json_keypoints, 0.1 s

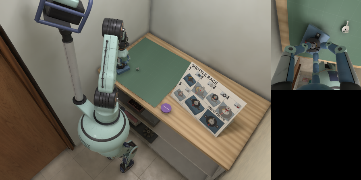R 364 272 89, 0 0 -100, -24 -97 0, 30, tips 0 -23 147, 20 11 147, -20 11 146. Base. Camera -386 -577 1281, 43 40 -81, 69 -73 0
{"arm": {"points": [363.6, 271.5, 209.2, 370.2, 296.2, 89.3, 358.1, 247.6, 89.1], "thumb": [0.0, -22.9, 146.7], "index": [19.9, 11.4, 146.5], "middle": [-20.2, 11.3, 146.5]}, "base": [0.0, 0.0, 0.000]}

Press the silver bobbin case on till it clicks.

{"arm": {"points": [394.3, 231.3, 210.9, 401.1, 256.1, 91.0, 388.4, 207.2, 90.9], "thumb": [0.0, -23.0, 146.7], "index": [20.0, 11.3, 146.6], "middle": [-20.3, 11.2, 146.5]}, "base": [-0.2, 0.0, 0.000]}
